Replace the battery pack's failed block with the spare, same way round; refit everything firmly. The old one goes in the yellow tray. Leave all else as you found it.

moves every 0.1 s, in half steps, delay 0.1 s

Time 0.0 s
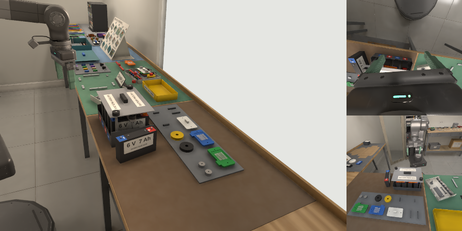C529 R405596465500600500434500575110e317516447

hold
R498496501
R498486501e500486500
R500472500e500472500
R500460500e500462500
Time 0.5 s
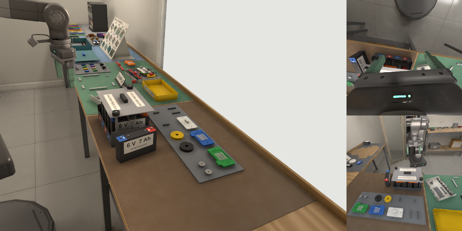C529 R404594465500600500434500575110e317515447

R498452501e498460501
R498450501e497458499
R500454500e500458500
R500458500e500458500
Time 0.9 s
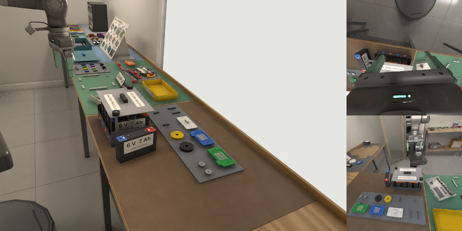C529 R404584465500600500434500575110e316506447

R498458501e500458500
R498458501e500458500
R498458501e500458500
R500460500e500458500
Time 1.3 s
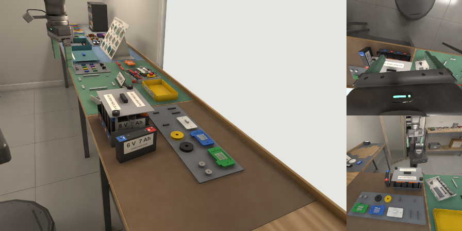C529 R405575465500600500434500575110e316497447

R499460498e500458500
R499458498e500458500
R498458501e500458500
R498458501e500458500
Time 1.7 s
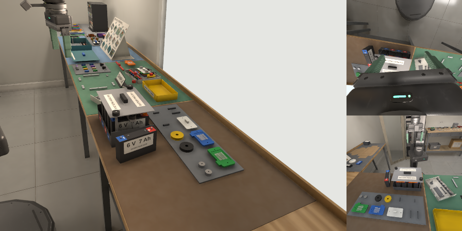C529 R405566465500600500434500575110e316488447

R498462501e500458500
R500472500e503460501
R500486500e503476501
hold
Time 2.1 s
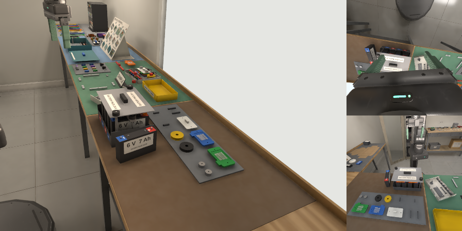C529 R405559465500600500434500575110e317479447

hold
R498498501
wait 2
B505497500
B515490500
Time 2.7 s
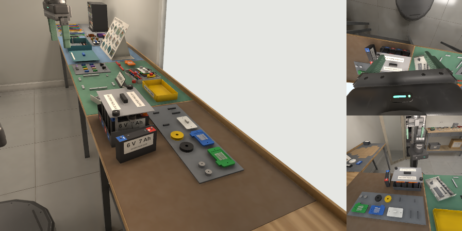C529 R405559465500600500434500575110e317478447

B528482500
B539475500
B547471500
B549469500
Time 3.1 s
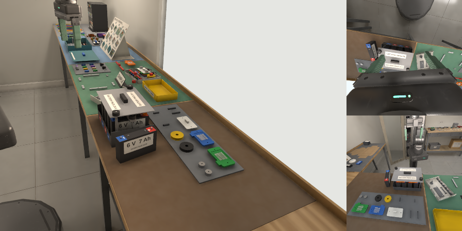C529 R416559467500600500434500575110e329478449

B546471500
B538475500
B527482500
B514491500
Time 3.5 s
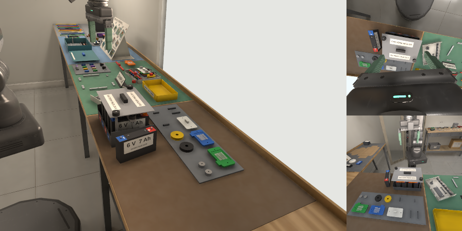C529 R440559471499600500434500575110e352478452

hold
hold
hold
hold
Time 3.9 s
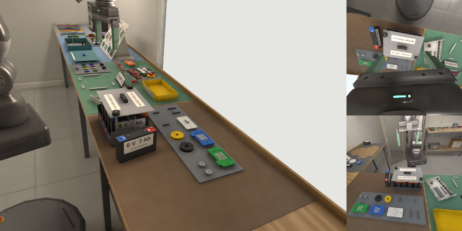C529 R443559471500600500434500575110e355478452

hold
hold
hold
R504508486500528500460
